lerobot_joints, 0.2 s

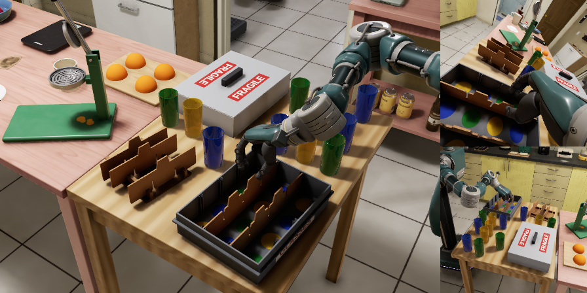R joints 77 36 -92 130 32 -93 110, 475 -10 105, 15 17 -97, 97 -24 11, 30, tips 14 23 124, 24 68 125, 6 69 125, -9 40 63, -21 39 58. Torso joints 633. Camera 131 726 832, 39 -67 -63, -87 -50 0
{"j1.pos": 77.3, "j2.pos": 36.4, "j3.pos": -91.7, "j4.pos": 129.6, "j5.pos": 31.5, "j6.pos": -92.6, "j7.pos": 109.5, "grip.pos": 31, "thumb_x.pos": 14.4, "thumb_y.pos": 23.2, "thumb_z.pos": 124.0, "index_x.pos": 23.8, "index_y.pos": 67.8, "index_z.pos": 124.7, "middle_x.pos": 6.4, "middle_y.pos": 68.7, "middle_z.pos": 125.3, "ring_x.pos": -9.4, "ring_y.pos": 40.0, "ring_z.pos": 62.7, "little_x.pos": -21.3, "little_y.pos": 38.6, "little_z.pos": 57.9, "t1.pos": 632.5}

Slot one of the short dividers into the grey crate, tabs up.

{"j1.pos": 80.5, "j2.pos": 34.1, "j3.pos": -90.6, "j4.pos": 124.8, "j5.pos": 35.9, "j6.pos": -92.0, "j7.pos": 106.8, "grip.pos": 31, "thumb_x.pos": 14.9, "thumb_y.pos": 24.1, "thumb_z.pos": 124.0, "index_x.pos": 23.5, "index_y.pos": 68.8, "index_z.pos": 125.7, "middle_x.pos": 6.6, "middle_y.pos": 69.6, "middle_z.pos": 125.3, "ring_x.pos": -10.4, "ring_y.pos": 40.5, "ring_z.pos": 65.1, "little_x.pos": -21.3, "little_y.pos": 38.9, "little_z.pos": 59.2, "t1.pos": 632.2}
